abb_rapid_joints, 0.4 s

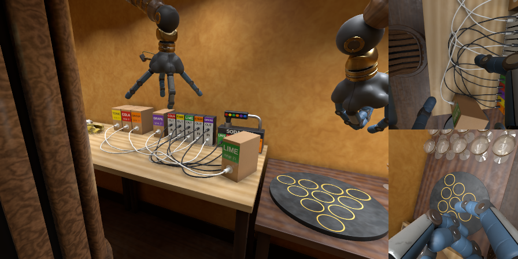R joints 97 107 -129 129 28 -46 -79, 485 -649 277, 48 -34 -81, -66 47 -58, 0, tips 0 22 144, 17 0 179, 0 -24 103, -18 0 179. L joints 15 109 -114 131 84 -71 -21, 454 10 322, 15 15 -98, 70 69 21, 114, tips 0 67 179, 146 0 158, 0 -67 179, -146 0 158. Torso joints 525. Base. Camera -225 -417 429, 88 39 -29, 41 -91 1
T_ROB_R: MoveAbsJ [96.5,106.5,-129.2,129.5,28.3,-45.5,-78.7], vmax, fine, tool0;
T_ROB_R: g_MoveTo 0.0;
T_ROB_R: Set_thumb [0.0,22.3,144.4];
T_ROB_R: Set_index [17.1,0.3,178.7];
T_ROB_R: Set_middle [0.0,-24.3,103.4];
T_ROB_R: Set_ring [-17.5,0.1,178.5];
T_ROB_L: MoveAbsJ [15.3,108.6,-114.4,131.2,83.6,-70.8,-21.0], vmax, fine, tool0;
T_ROB_L: g_MoveTo 114.1;
T_ROB_L: Set_thumb [0.0,66.9,178.5];
T_ROB_L: Set_index [145.5,-0.1,157.8];
T_ROB_L: Set_middle [0.2,-66.8,178.8];
T_ROB_L: Set_ring [-145.8,-0.1,157.7];
Set_torso [524.7];
Set_base [0.0,0.0,0.0];

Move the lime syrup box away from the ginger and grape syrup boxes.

T_ROB_R: MoveAbsJ [96.5,106.6,-129.2,129.6,28.2,-45.6,-78.6], vmax, fine, tool0;
T_ROB_R: Set_thumb [0.0,29.2,136.6];
T_ROB_R: Set_index [17.0,0.2,178.2];
T_ROB_R: Set_middle [0.0,-25.5,111.4];
T_ROB_R: Set_ring [-16.9,0.2,177.9];
T_ROB_L: MoveAbsJ [15.4,108.5,-114.5,131.1,83.6,-70.8,-21.1], vmax, fine, tool0;
T_ROB_L: g_MoveTo 114.5;
T_ROB_L: Set_thumb [0.0,66.9,178.3];
T_ROB_L: Set_index [144.8,-0.1,157.8];
T_ROB_L: Set_middle [0.7,-66.5,179.3];
T_ROB_L: Set_ring [-146.0,-0.1,158.0];
